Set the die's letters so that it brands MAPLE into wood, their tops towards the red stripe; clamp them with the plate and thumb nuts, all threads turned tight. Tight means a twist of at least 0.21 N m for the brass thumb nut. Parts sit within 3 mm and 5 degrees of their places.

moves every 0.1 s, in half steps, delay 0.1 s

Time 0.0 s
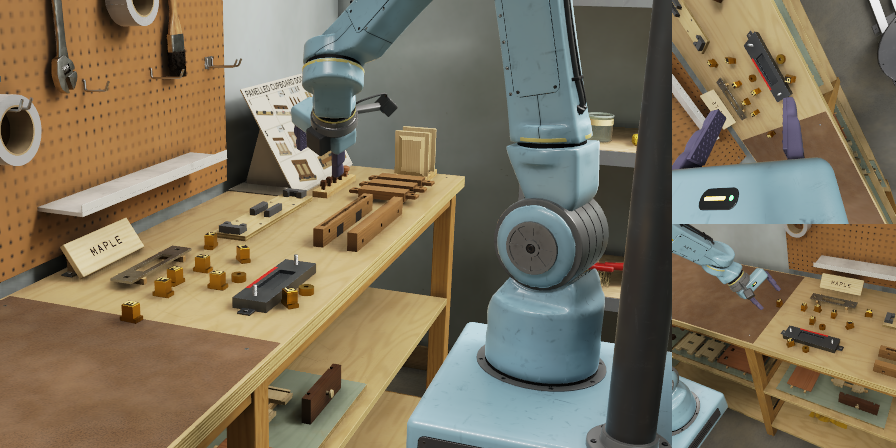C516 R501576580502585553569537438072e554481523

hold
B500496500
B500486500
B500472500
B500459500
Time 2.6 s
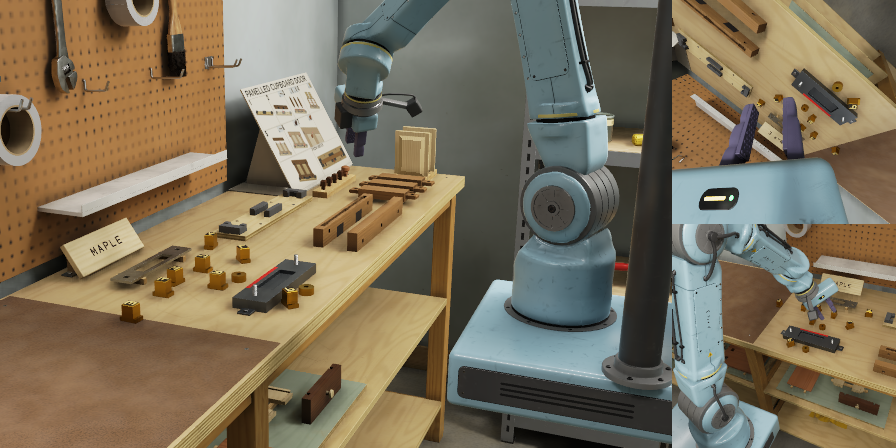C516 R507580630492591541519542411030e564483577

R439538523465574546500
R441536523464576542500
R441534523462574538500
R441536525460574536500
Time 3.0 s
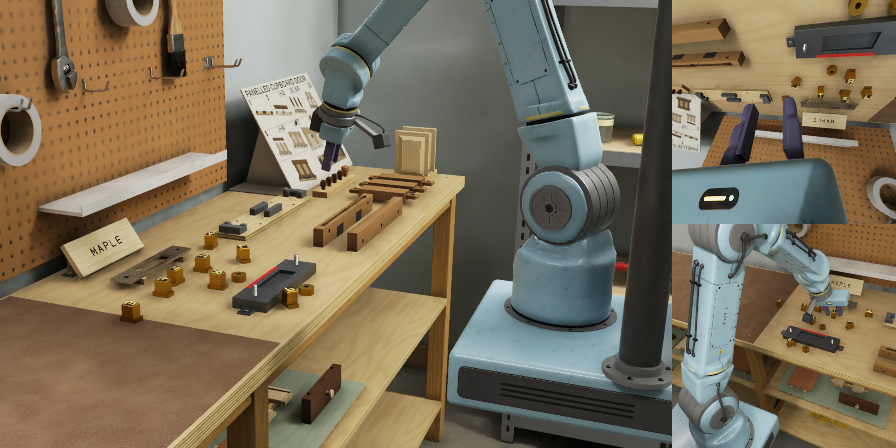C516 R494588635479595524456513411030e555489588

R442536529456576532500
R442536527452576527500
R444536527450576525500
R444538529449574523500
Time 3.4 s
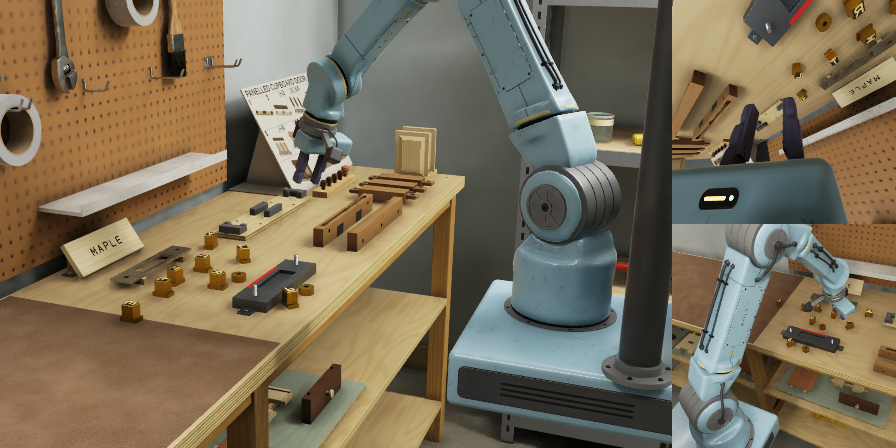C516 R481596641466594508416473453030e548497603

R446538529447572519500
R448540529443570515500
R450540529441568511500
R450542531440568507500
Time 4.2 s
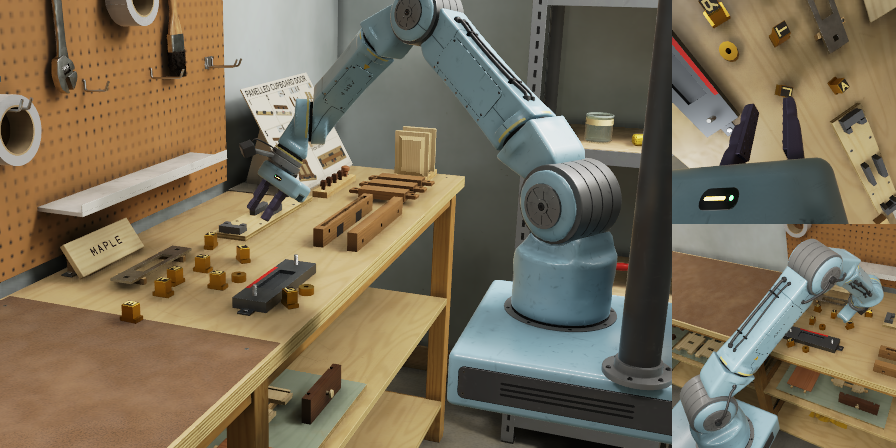C516 R458614654443579477437476574030e535525627

R475542513460532498500
R484536507476520499500
R490534503488510499500
R498522502494504500500
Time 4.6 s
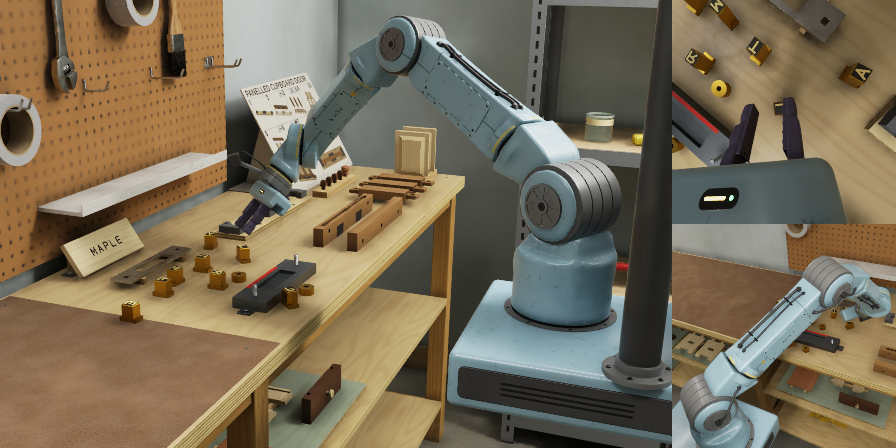C516 R453623657439573471456499590030e531535631

R500512502
R500506500
hold
hold
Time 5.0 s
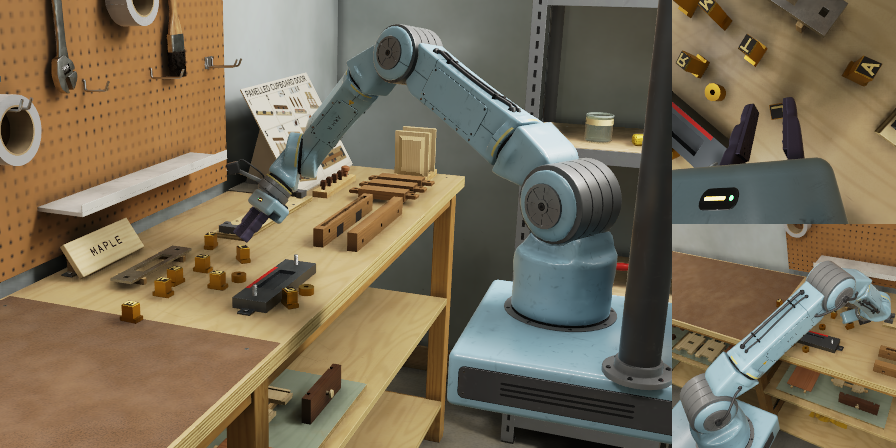C516 R453626657438573470457500590030e531536632

hold
R500502500
hold
hold
hold
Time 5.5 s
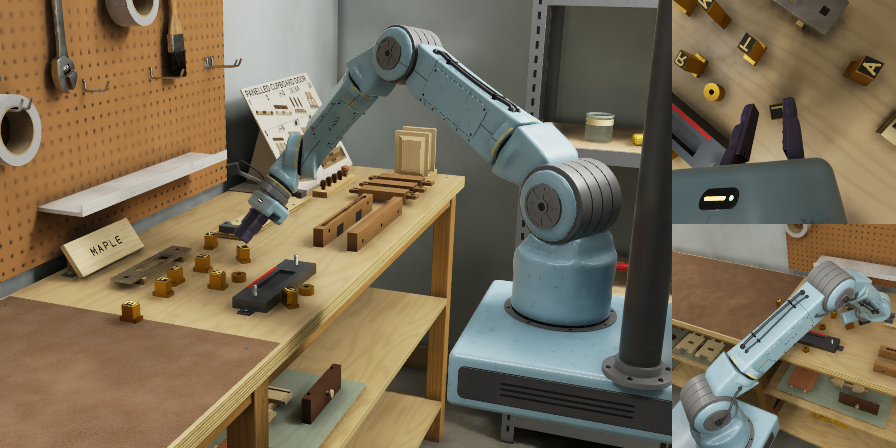C516 R453626657438573470456500590030e531536632

hold
R502500502
R502502504
R500508504
R500516502
R500522502
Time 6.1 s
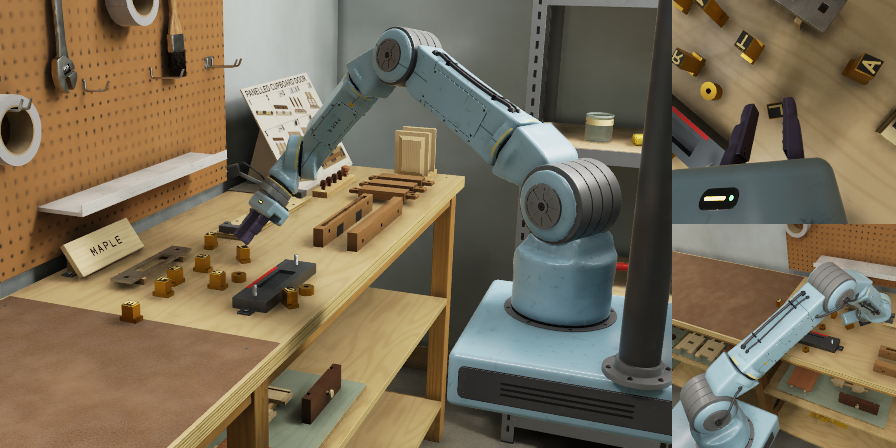C516 R453628657438573470456500590030e531538633

R500522502502500500500
R500522500
R502516498
R502510496500500500482
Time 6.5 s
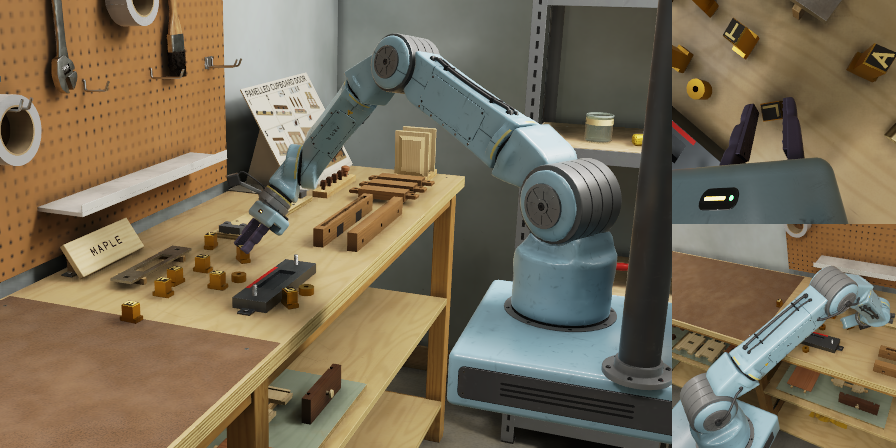C516 R453632658438573471456499590030e531541634

hold
R500500496
hold
hold
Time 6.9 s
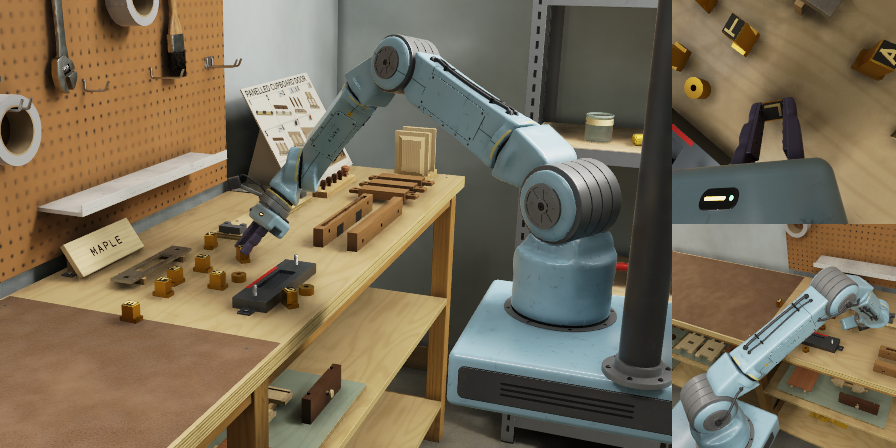C516 R453633657438573471456499590021e531540634

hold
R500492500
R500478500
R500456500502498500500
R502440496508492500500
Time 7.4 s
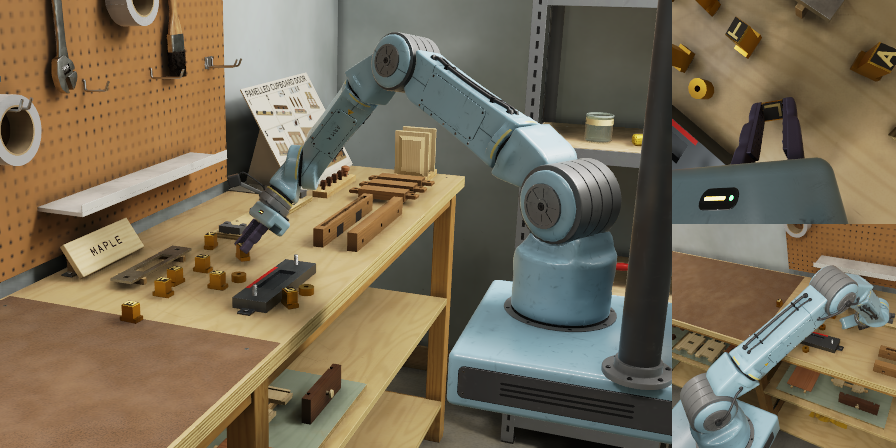C516 R453629657438573471456499590021e531537632

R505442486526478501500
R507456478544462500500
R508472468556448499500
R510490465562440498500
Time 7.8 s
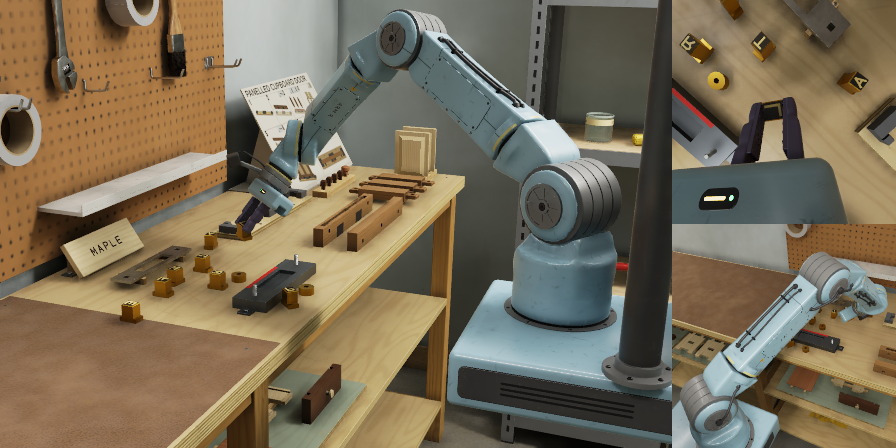C516 R454618653444579477438478575021e532525625

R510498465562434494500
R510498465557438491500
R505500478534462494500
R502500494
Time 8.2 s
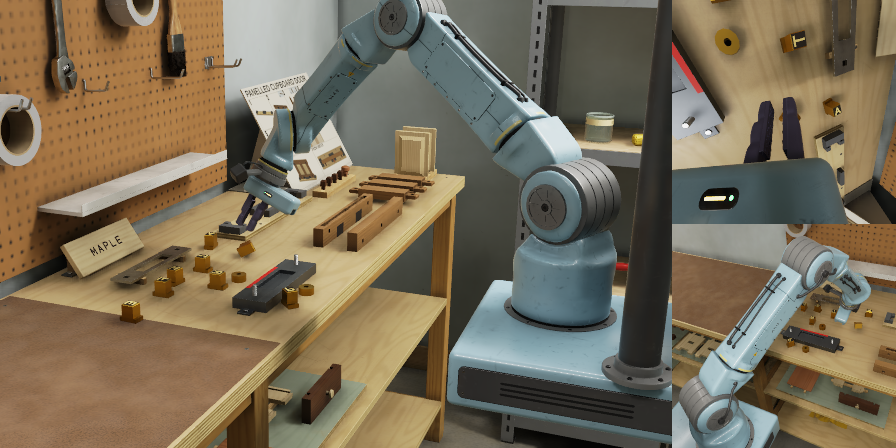C516 R456617645455589491413459525012e530519616

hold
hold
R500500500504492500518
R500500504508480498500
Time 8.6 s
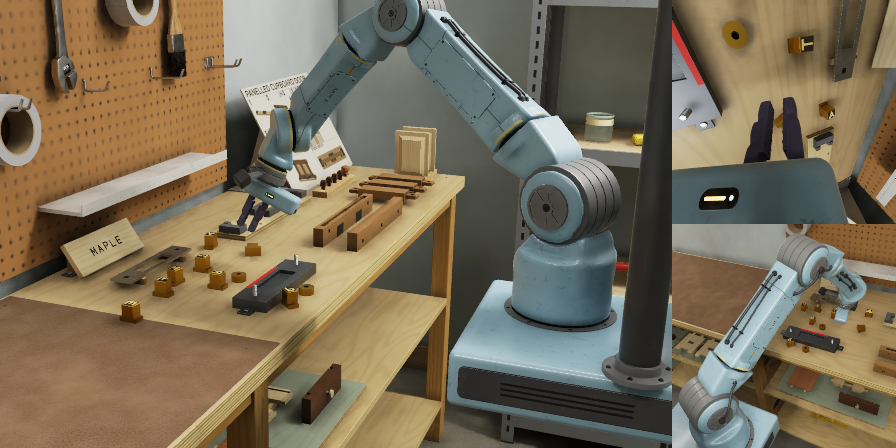C516 R457617646456589491412459523012e530519616

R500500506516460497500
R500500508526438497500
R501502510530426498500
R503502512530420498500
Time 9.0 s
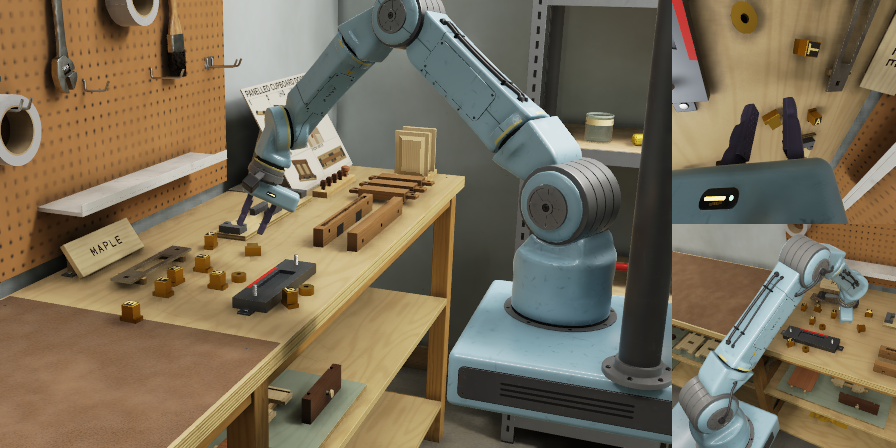C516 R457617647461592490410460483030e530521618

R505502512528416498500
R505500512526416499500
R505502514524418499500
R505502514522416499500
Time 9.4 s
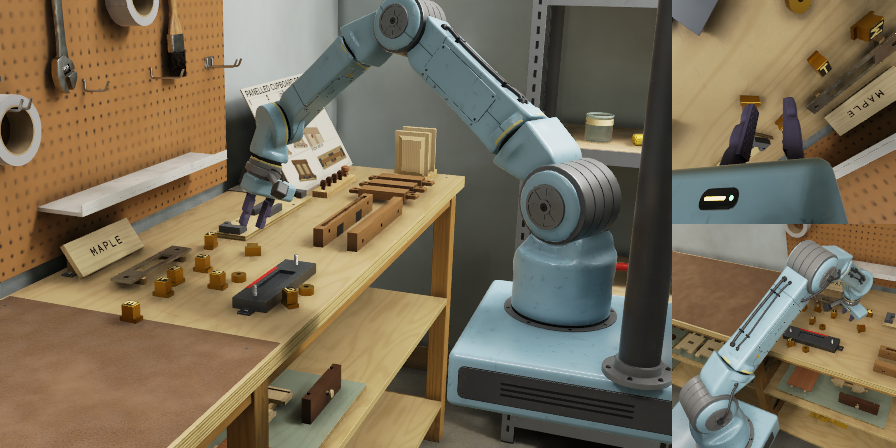C516 R458618650470595488440471425030e531524623

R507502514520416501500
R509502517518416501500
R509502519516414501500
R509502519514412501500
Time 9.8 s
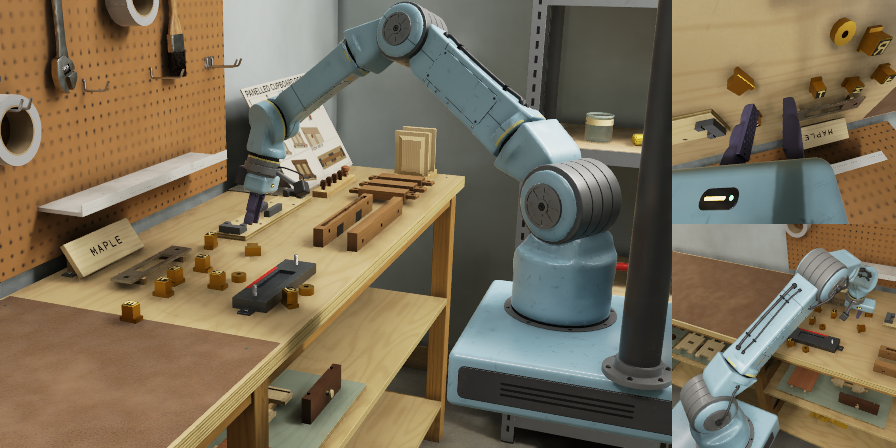C516 R459618653479597485498485401030e533530629

R509500523512414503500
R507500522510412505500
R507502522508414504500
R507502522508414504500
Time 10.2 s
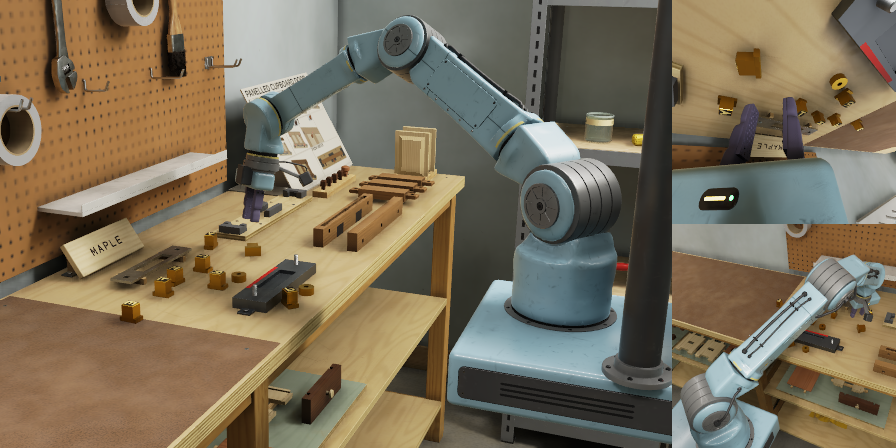C516 R461618658488598483560493420030e533536633

R507502526506412504500
R505502526502412504500
R503504524500420504500
R501508522498426506500
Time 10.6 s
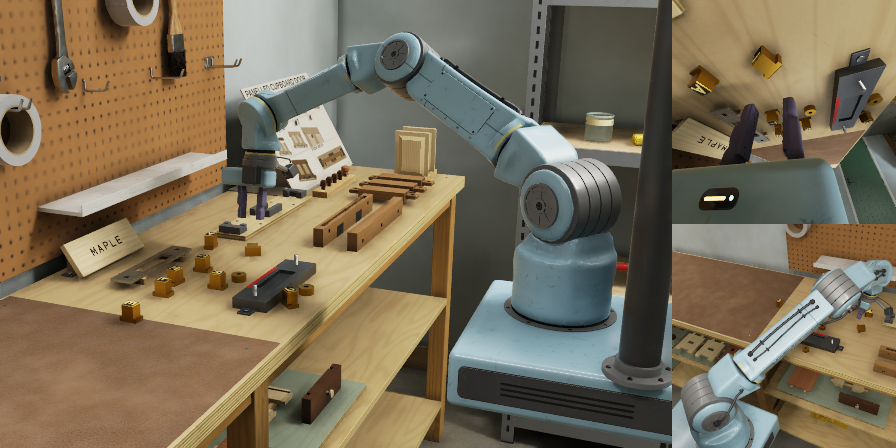C516 R462619664497598481596497473030e531544636

R501520516498442504500
R501532512498460502500
R500534506500478502500
R500530502500490502500
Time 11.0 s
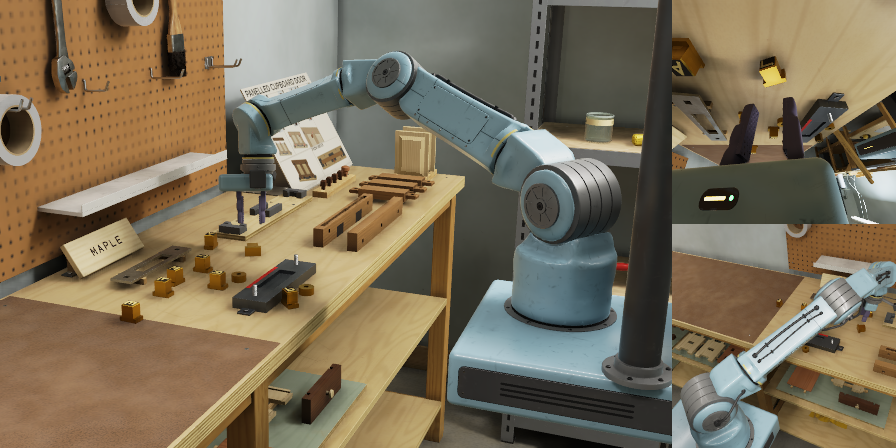C516 R463624667503598479599499512030e528552637

R500516500
R500508502
hold
R500502500
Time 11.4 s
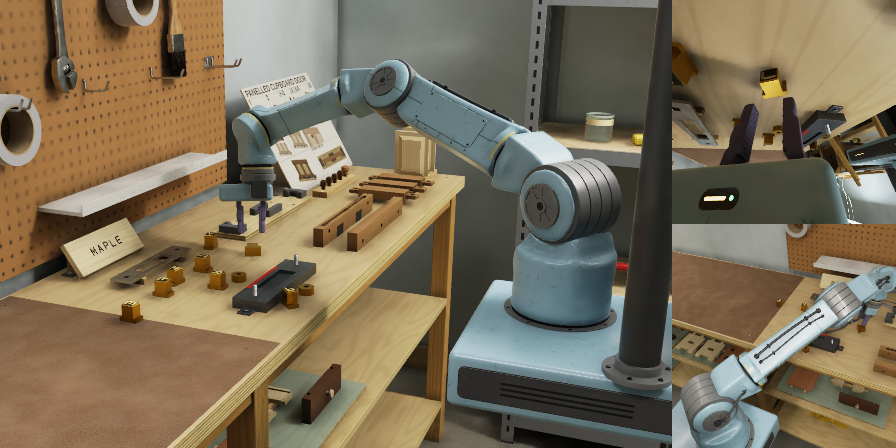C516 R463627667503598479599500514030e528553638

hold
R500502500
hold
hold
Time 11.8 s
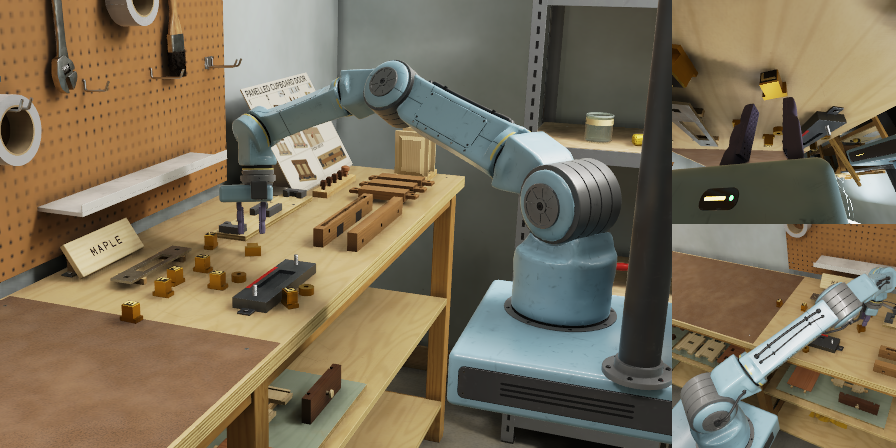C516 R463627667503598479599500514030e528554638

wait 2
R500502500500498500500
R500508500
R500516502500498500500
R500524502502498500500
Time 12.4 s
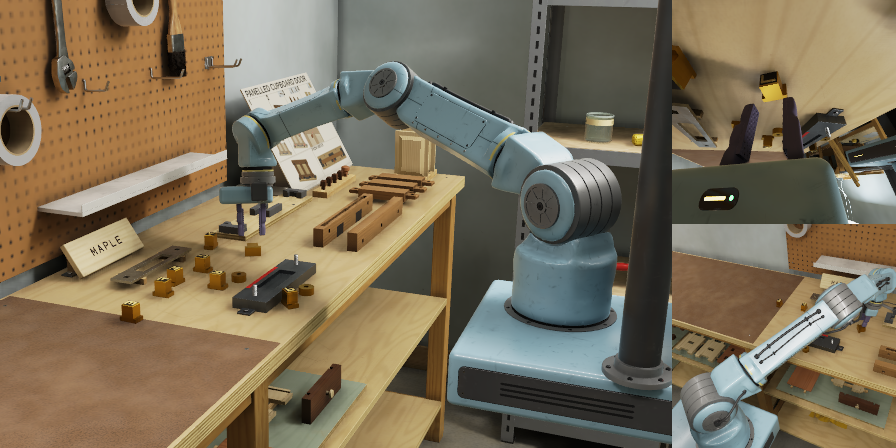C516 R463629667503598479599500515030e527555638

R500530500
R500530500
R500528500
R498518500
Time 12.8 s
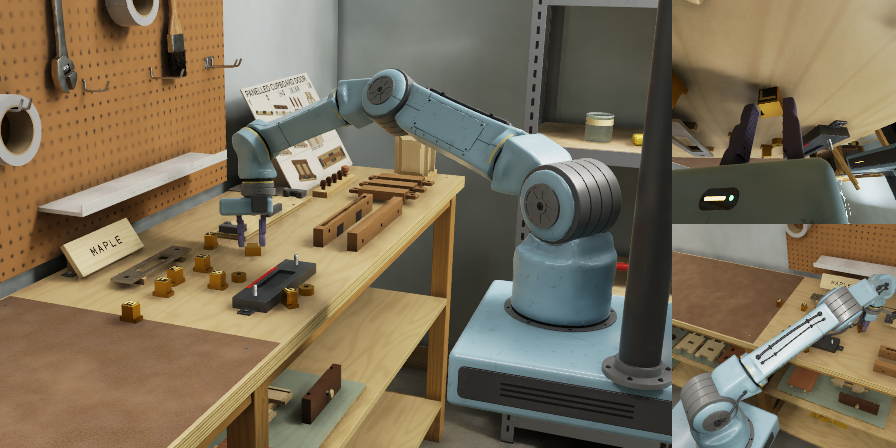C516 R463635667503598480599500516030e527558638

R498510500500500500483
R498504500
R496502500
hold
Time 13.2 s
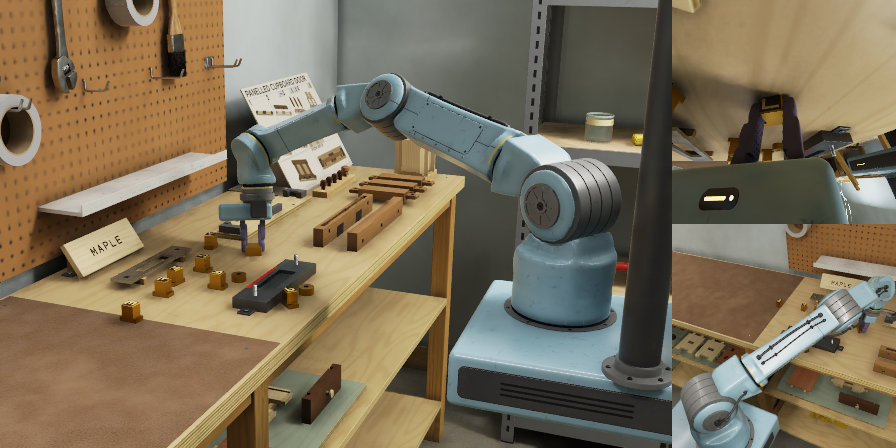C516 R462637667503598480599500516021e526560638

hold
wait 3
R500492498
R500480500
R500456502504500500500
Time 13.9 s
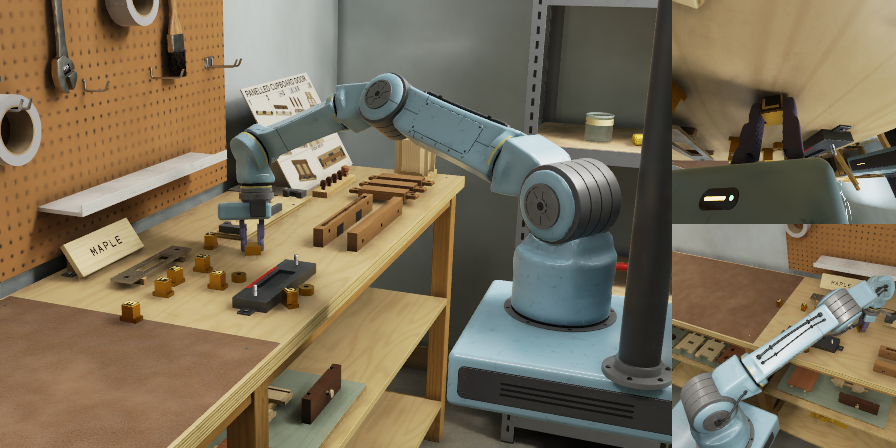C516 R462635667503598480599500516021e526558638

R500438502512500503500
R500438506534500504500e521418485
R499456510554500507500
R497476510560500509500
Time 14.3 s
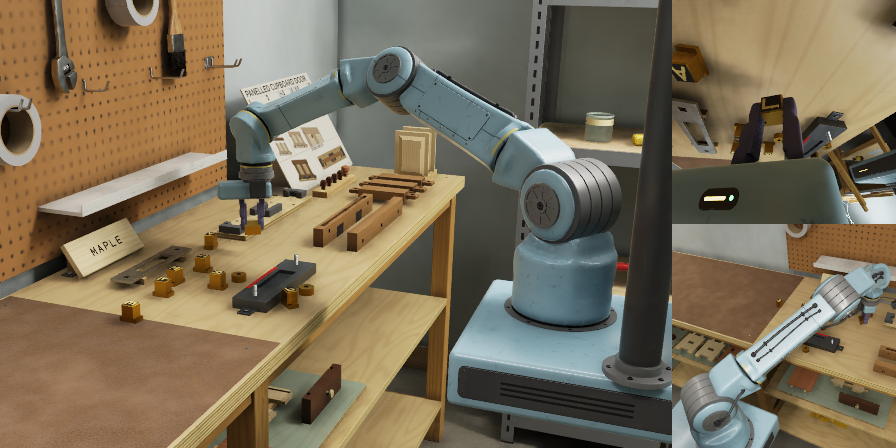C516 R462623669500600505599499515021e529542634

R498490508560500509500
R498498508560500509500
R498498508556500509500
R498498508552500509500
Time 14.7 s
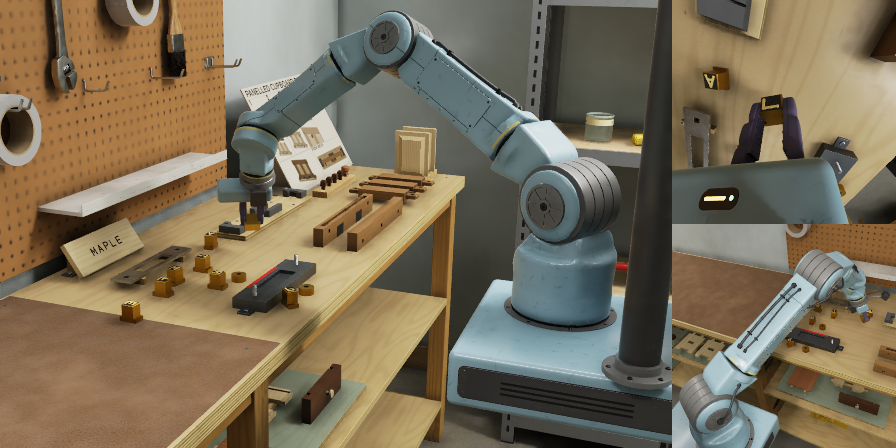C516 R461622671494588547599499515021e524529621

R500500508548500507500
R500502508550500507500e446504431
R499502510552502507500
R497504510552500507500
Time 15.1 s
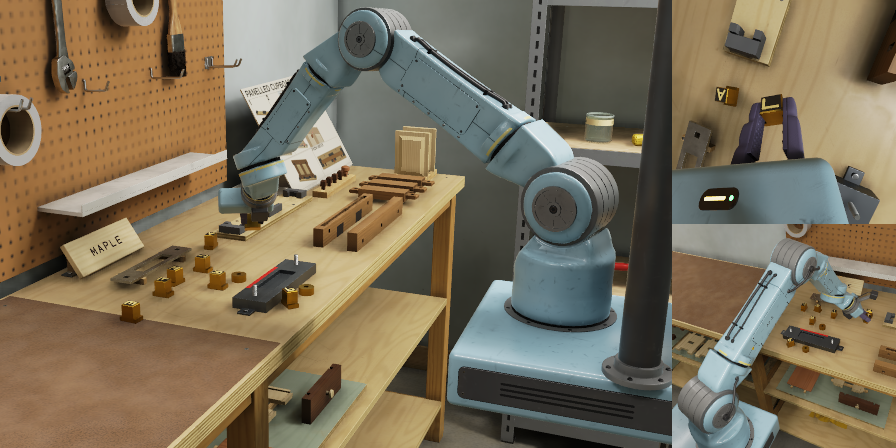C516 R462622673490565575599499514021e513529606

R496512508548500507500
R498524506538500506500
R500536504524500505500
R500538502512500503500
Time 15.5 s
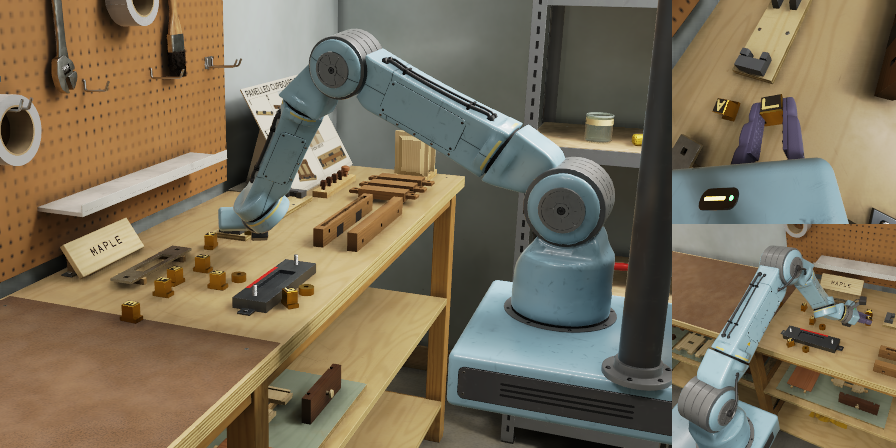C516 R461627674487542590599500514021e503539599

R500530500
R498518500
R500506500
hold
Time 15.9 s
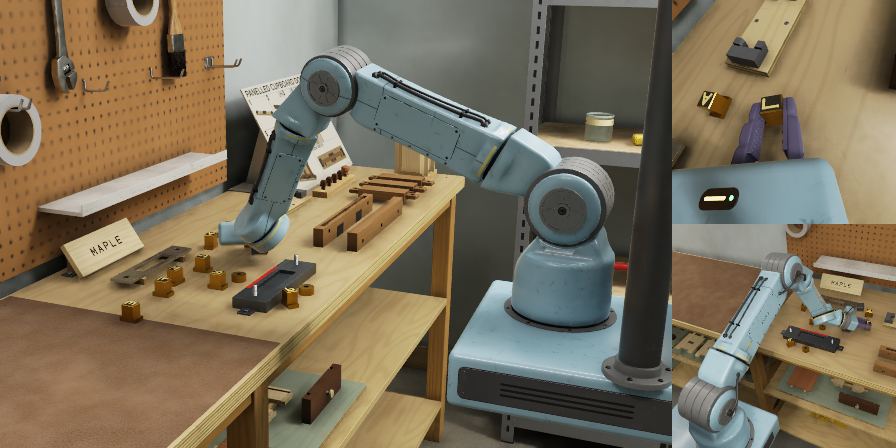C516 R461631674487540591599500514021e501543599

hold
R500500500
hold
R502502500
R502506500
R500510500
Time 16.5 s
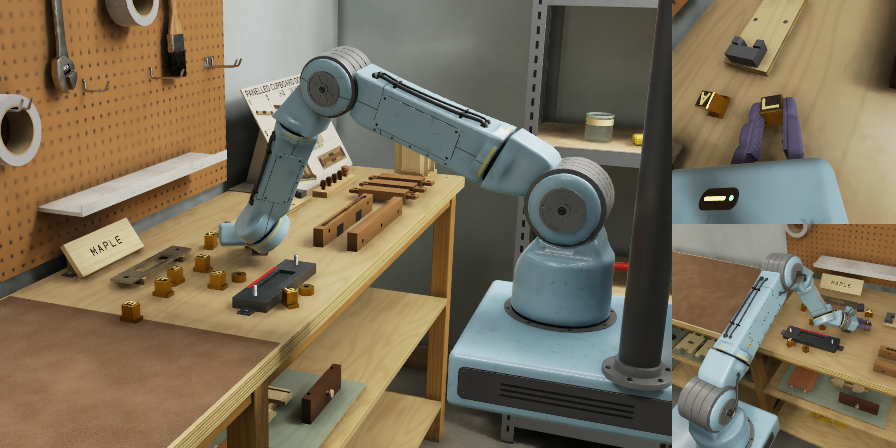C516 R461632674487540591599500514021e501544599

R500508500
R500506500
hold
R500500500
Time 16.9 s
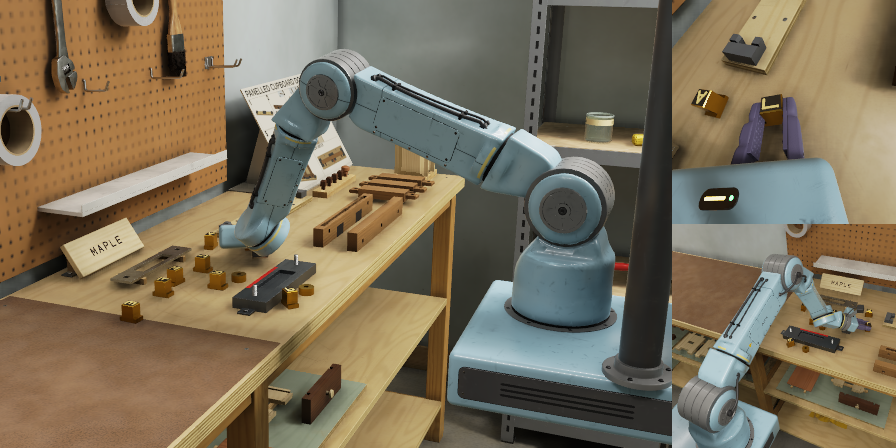C516 R461633674487539591599500514021e500545599

hold
hold
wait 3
R500500500500500500510
R500500500500500500508
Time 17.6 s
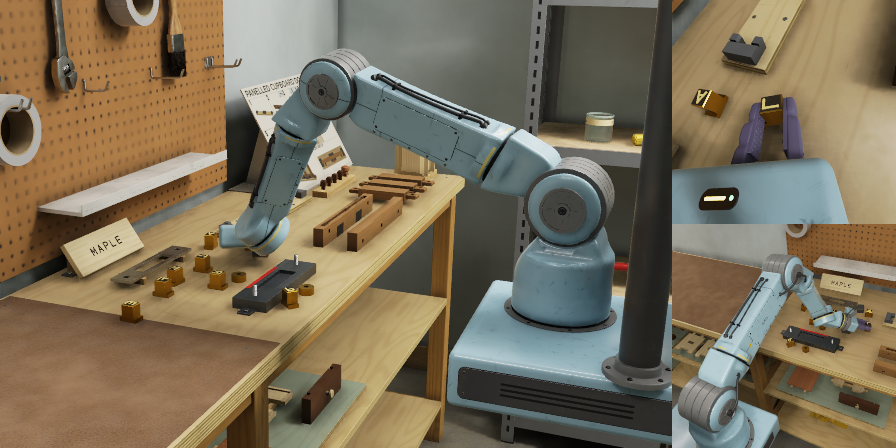C516 R461633674487540591599500514021e501545599

hold
hold
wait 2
R500500500496500500503
R500500498492500498500
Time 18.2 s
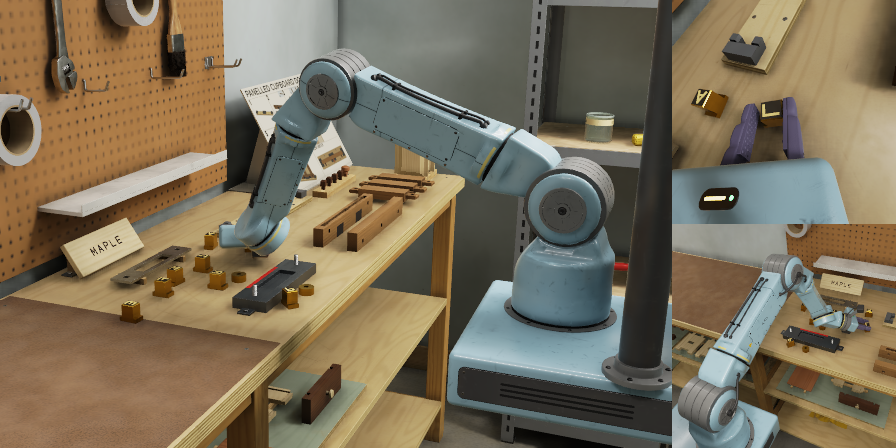C516 R461633674487540591599500514029e501544599

R502498498484500497500
R500498498476500497500
R502498500472500496500
R500498498470500496500
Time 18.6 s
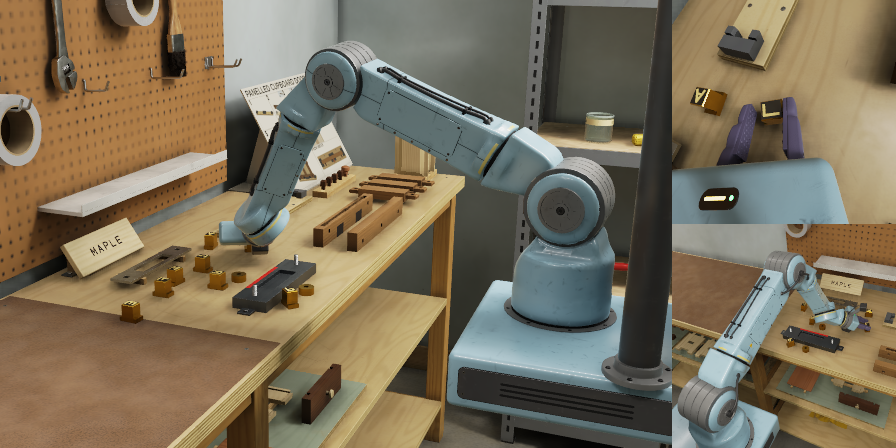C516 R461633674488553584599500514032e505539603

R502496498470502496500
R500496498472502496500
R498500498480500497500
R498500500488500499480
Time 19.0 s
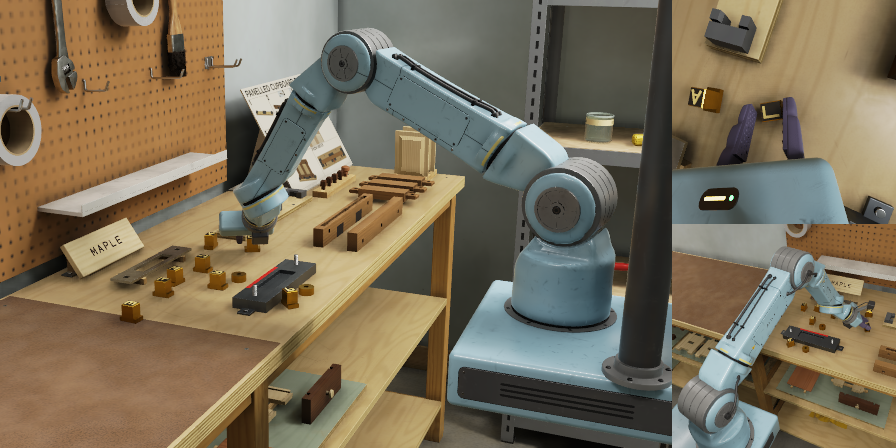C516 R461632673491569572599500513032e511535609

R498500500494500500500
hold
R498500500
hold
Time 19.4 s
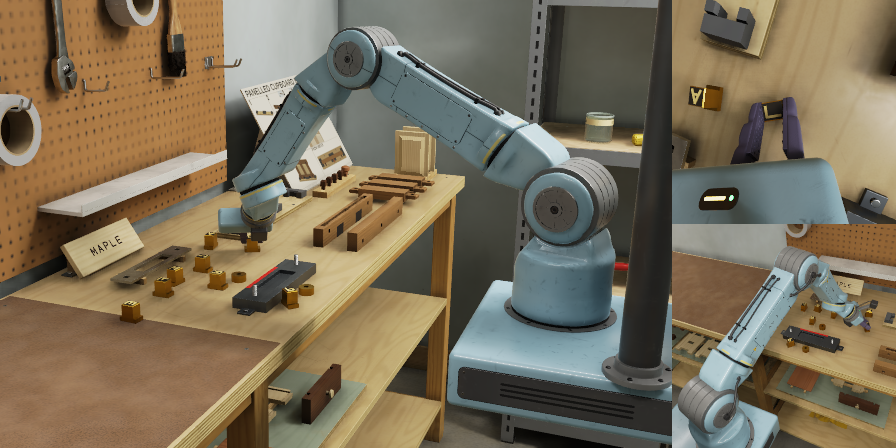C516 R461632673491572569599500513021e512535610

hold
hold
R500492500
R500480500
R500456498498502502500
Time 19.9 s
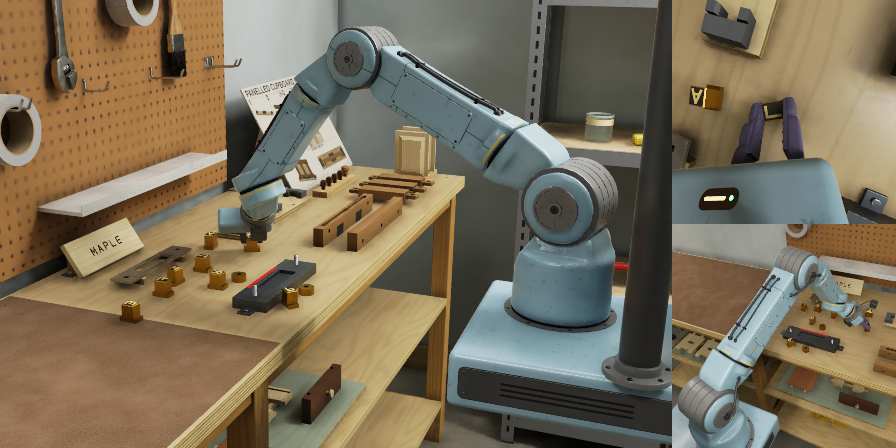C516 R461631673491572569599500513021e512534610

R502440494496506508500
R505448480485522521500
R508464464474540535500
R509482454466552542500
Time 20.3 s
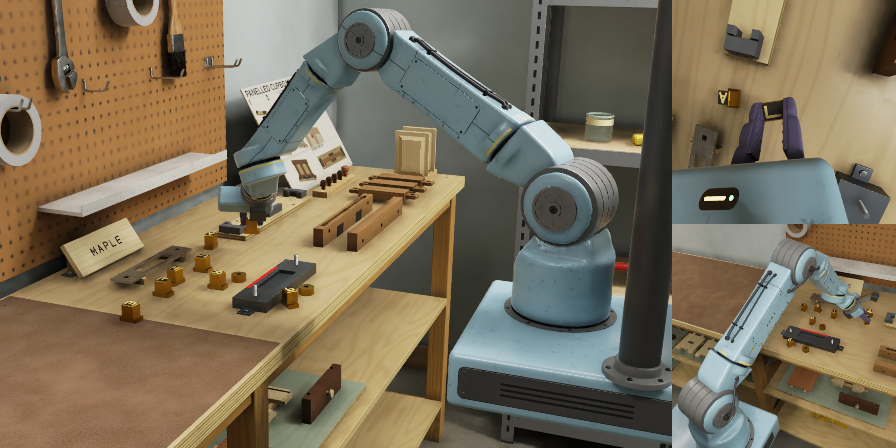C516 R462621670490576564599512501021e519524610

R509496446459560546500
R507502444457566544500
R507502444458570540500e535486526
R507498444456572536500e536490528
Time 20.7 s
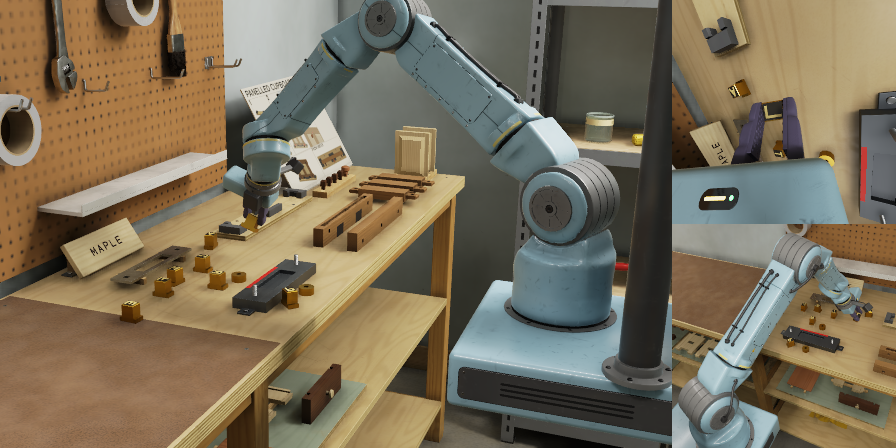C516 R463620659487589544579536451021e527520614

R507498446454574531500e533492524
R505498446452576525500
R505496448453576521500
R505494450453576515500
